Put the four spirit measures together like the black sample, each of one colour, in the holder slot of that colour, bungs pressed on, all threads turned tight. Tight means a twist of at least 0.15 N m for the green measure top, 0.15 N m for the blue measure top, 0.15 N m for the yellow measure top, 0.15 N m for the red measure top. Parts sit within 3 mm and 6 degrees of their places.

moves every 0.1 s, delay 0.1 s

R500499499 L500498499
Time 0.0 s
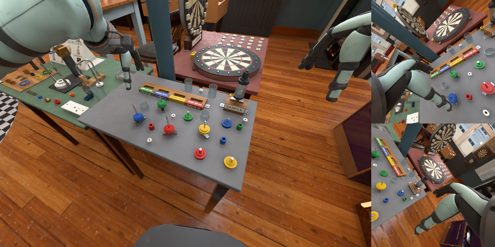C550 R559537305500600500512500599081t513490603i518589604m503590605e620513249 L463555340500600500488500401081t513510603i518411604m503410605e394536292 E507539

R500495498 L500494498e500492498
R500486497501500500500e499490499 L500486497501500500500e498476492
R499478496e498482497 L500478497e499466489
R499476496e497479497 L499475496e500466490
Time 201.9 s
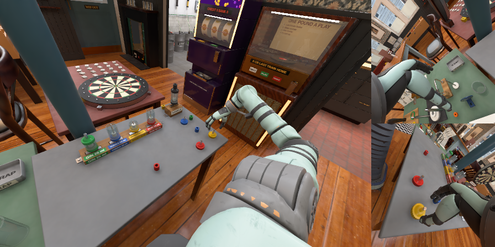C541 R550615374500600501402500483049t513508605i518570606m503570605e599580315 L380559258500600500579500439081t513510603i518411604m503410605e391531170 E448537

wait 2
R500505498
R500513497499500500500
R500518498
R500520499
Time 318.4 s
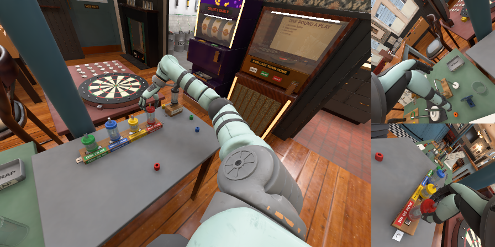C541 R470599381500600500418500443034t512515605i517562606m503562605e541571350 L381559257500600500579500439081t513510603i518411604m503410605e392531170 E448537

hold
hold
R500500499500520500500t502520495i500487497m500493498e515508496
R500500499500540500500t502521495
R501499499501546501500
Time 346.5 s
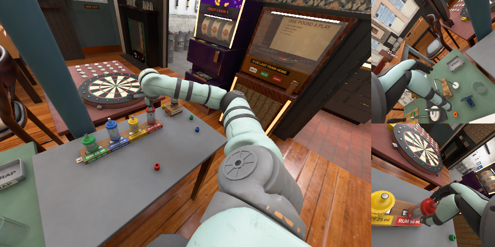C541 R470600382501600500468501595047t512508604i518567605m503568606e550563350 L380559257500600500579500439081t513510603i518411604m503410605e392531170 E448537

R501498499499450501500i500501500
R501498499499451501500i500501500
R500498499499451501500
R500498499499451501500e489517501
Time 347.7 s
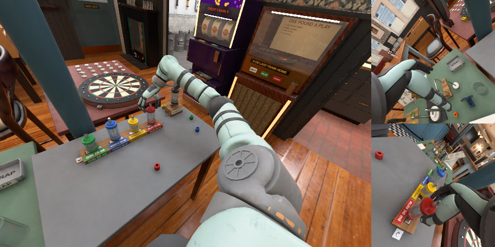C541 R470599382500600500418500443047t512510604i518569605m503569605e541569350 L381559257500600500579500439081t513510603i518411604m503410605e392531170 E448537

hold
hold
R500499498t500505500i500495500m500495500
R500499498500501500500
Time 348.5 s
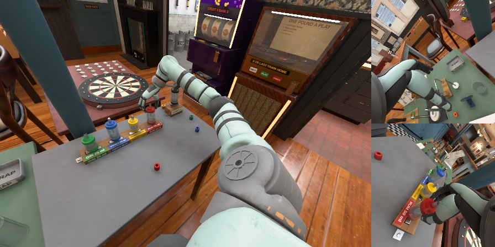C541 R470600381500600500417500444038t512513605i518564605m503562606e541570350 L381559257500600500579500439081t513510603i518411604m503410605e392531170 E448537

R500499499500504500500i500499500m500499500
R500498499500507500500t501509499i500494499m500498499
R501498499500514500500t502517497i500489498m501496498
R501499499500523500500t502520496i499489498m501495498
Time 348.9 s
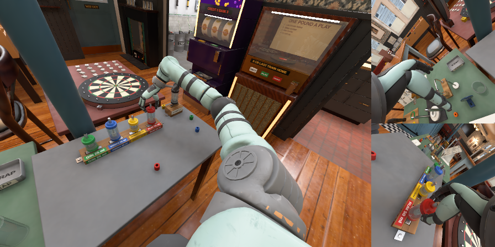C541 R470600381501600500412501453036t512513604i518562605m503561606e543570350 L381559257500600500579500439081t513510603i518411604m503410605e392531170 E448537

R501498499501535500500m500494498
R501498499501544500500t502520496i499487498m500492498
R501498498500547501500e526491495
R501498498500548501500t501520496i500487497
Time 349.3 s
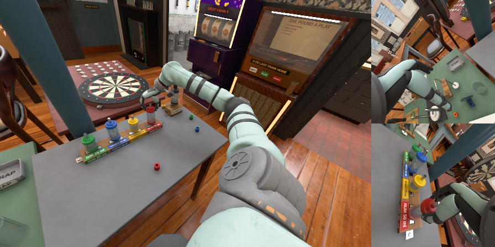C541 R470600381501600500400501508034t513515604i518562605m503561605e555568348 L380559257500600500579500439081t513510603i518411604m503410605e392531170 E448537

R500499499501549500500
R500499499501549500500
R500499499501549500500
R501499499500549500500
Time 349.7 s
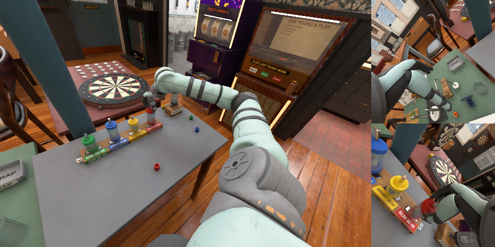C541 R470600382501600500432501573033t512515604i519561605m503560605e559562348 L380559258500600500579500439081t513510603i518411604m503410605e392531170 E448537

R501499499500549500500
R500499499501549499500
R500499499501549499500
R500498499501545499500t504520495
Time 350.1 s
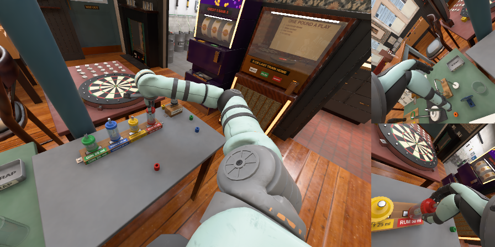C541 R470600382499600499501501600033t511515604i519561605m503560605e547562351 L380559258500600500579500439081t513510603i518411604m503410605e392531170 E448537

R500498499501528499500
hold
R501498499500502499500
hold
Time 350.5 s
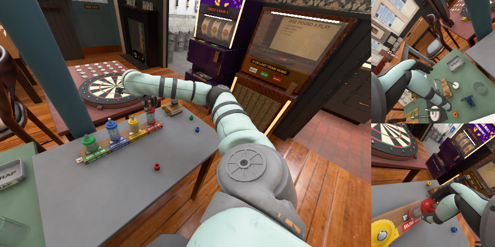C541 R470600382500600500534500594033t513515604i519561605m503560605e537560352 L380559257500600500579500439081t513510603i518411604m503410605e392531170 E448537

R501498499
Rt501515497i499491498m500494498
R501498499500499500500t500505499i499497499m500498499
R501498499500498500500t500499500i500501500m500501500
R501498499500496500500t500499500i500501500
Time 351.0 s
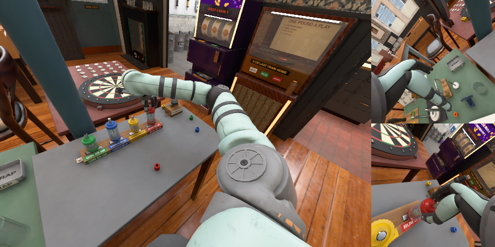C541 R470600382500600500533500594035t513514604i518562605m503561605e537560352 L380559258500600500579500439081t513510603i518411604m503410605e392531170 E448537

R501498499500494500500t500499500i500502500m500502500
R500498499500488500500t500498500i500502500m500503500
R500498499500479500500t500495500i500506500m500507500
R501498499500467500500i500505500m500507500
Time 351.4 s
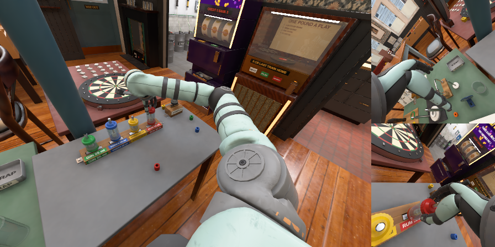C541 R470600382501600500519500598040t513512604i518564605m503563605e540561351 L380559258500600500579500439081t513510603i518411604m503410605e392531170 E448537

R501498498499456500500t500497500e533508495
R501498499499451501500t499500500i499501500
R501498499500450501500t500501500
R501498499500450501500
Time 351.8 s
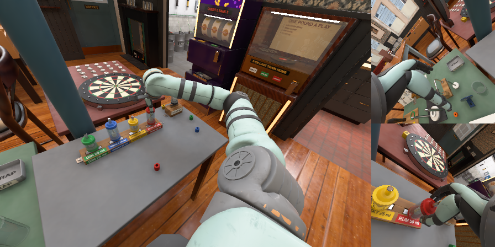C541 R470600381501600499454501589048t513508604i518569605m503569605e553564349 L380559257500600500579500439081t513510603i518411604m503410605e392531170 E448537

R501498499500450501500
R501498500499450501500e502511498
R500498500499450501500
R500499499499450501500
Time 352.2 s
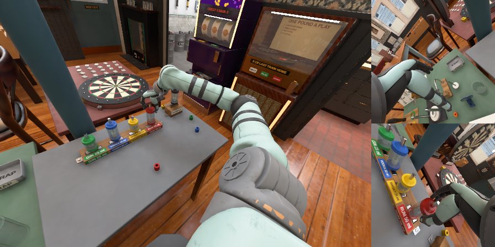C541 R470600382501600500405501531047t513509604i518569605m503570605e559565348 L380559258500600500579500439081t513510603i518411604m503410605e392531170 E448537

R501499499500450500500
R500498498500450500500
R500498498500454500500
R500498498500471500500
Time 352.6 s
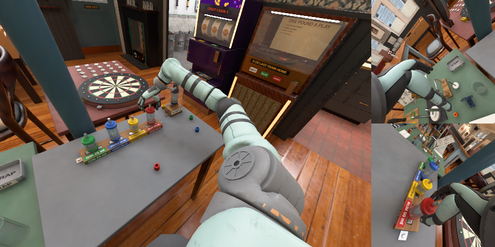C541 R470600381500600500410500457047t513509604i517569605m503570605e548570349 L380559258500600500579500439081t513510603i518411604m503410605e392531170 E448537

R500497498
hold
hold
hold
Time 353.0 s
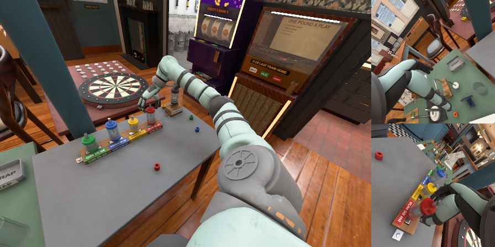C541 R470600381500600500418500443047t513509604i518569605m503570605e541569350 L381559257500600500579500439081t513510603i518411604m503410605e392531170 E448537

hold
R500499498t500505500i500495500m500495500
R500500498
R501499498500501500500t500505500i500495500m500495500
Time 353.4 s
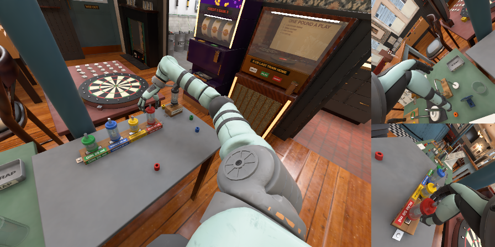C541 R470600381500600500418500443044t513511604i517567605m503568605e541569350 L380559257500600500579500439081t513510603i518411604m503410605e392531170 E448537

R501499498500502500500t500504500i500495500m500495500
R500499499500502500500t500499500m500495500
R500499499500502500500i500501500m500495500
R501499499500504500500m500494500
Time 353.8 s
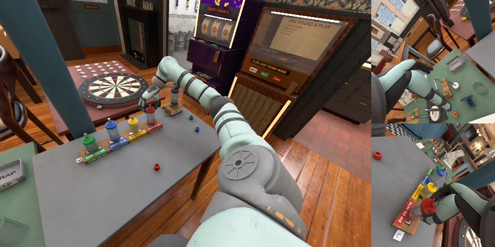C541 R470600381500600500416500445038t513512604i518563605m503562606e542569350 L380559257500600500579500439081t513510603i518411604m503410605e392531170 E448537

R501498499501507500500t500502500i500499500m500499500
R501498499501515500500t501510499i500494499m500498499
R501499499500524500500t501519497i500488498m501496498
R501498499500534500500t502522495i500487497m501493497
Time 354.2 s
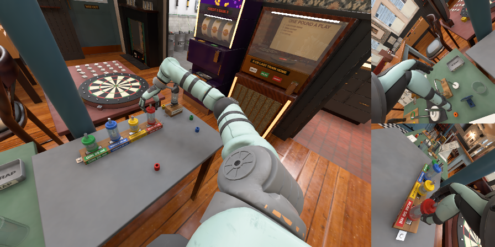C541 R470600381501600500408501461036t513513604i518562605m503560606e546570349 L380559257500600500579500439081t513510603i518411604m503410605e392531170 E448537

R501498499500543500500t502520496e528496495
R500498499501547501500t502521495i499487497m500491497
R500498498501548501500
R500499498500548501500
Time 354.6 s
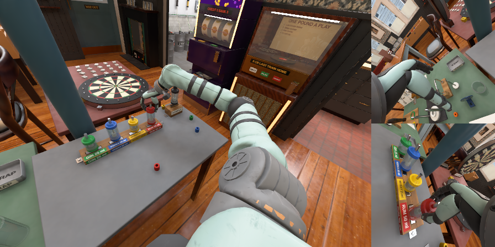C541 R470600381501600500403501526033t513515604i518561605m503560605e557567348 L380559258500600500579500439081t513510603i518411604m503410605e392531170 E448537

R500498499500548500500e497493502
R501498499501548500500
R500498499501549500500
R500498499501549500500
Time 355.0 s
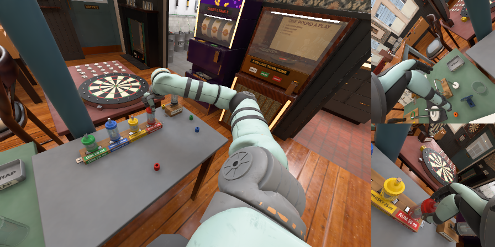C541 R470600381500600499446501584033t513515604i518561605m503560605e558562348 L380559258500600500579500439081t513510603i518411604m503410605e392531170 E448537

R501499499501548499500
R501498499500548499500
R500498499501545499500
R500498499501528499500
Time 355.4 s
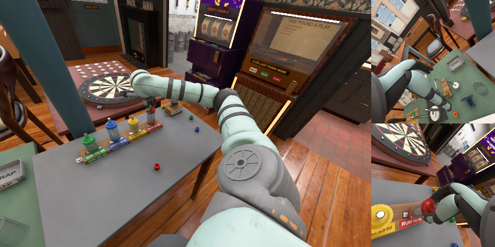C541 R470600381499600499516501599033t513515604i518561605m503560605e544562351 L380559258500600500579500439081t513510603i518411604m503410605e392531170 E448537

hold
Rt502517497i499489498m500492498
R501498499500500499500t503519496i499488498
Rt503520495i499487497
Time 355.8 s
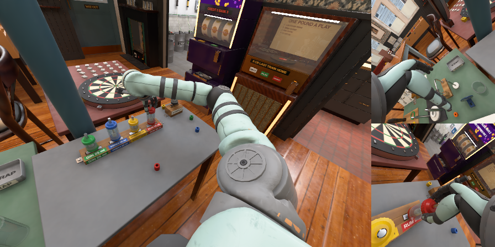C541 R470600381500600500532500595033t512515604i518561605m503560605e538561351 L381559257500600500579500439081t513510603i518411604m503410605e392531170 E448537

Rm501491497
Rt502516497i500490498m501493498
R501498499500499500500t501505500i500497500m500498500
R501498499500498500500t500499500i500501500m500501500
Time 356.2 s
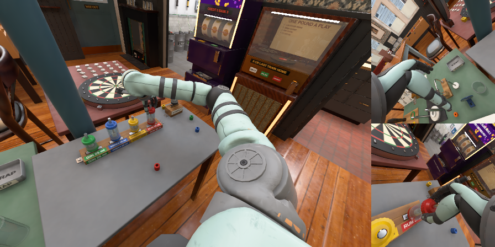C541 R470600381501600500532500595033t512515604i518561605m503560605e537561352 L380559257500600500579500439081t513510603i518411604m503410605e392531170 E448537

R501498499500497500500t500499500i500501500
R501498498500495500500t500499500i500502500m500502500
R501498499500488500500t500498500i500502500m500503500
R501498499500480500500t500495500i500506500m500507500
